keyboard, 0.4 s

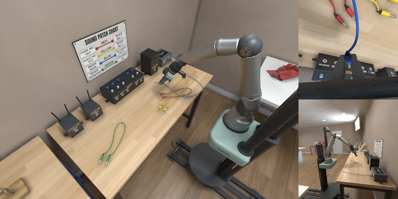R 93 726 824, -50 86 8, -16 0 -99, 12. Base. Camera 878, 1 74 67, 100 -1 0

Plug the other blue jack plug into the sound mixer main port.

> a66 f36 w21 e15 x12
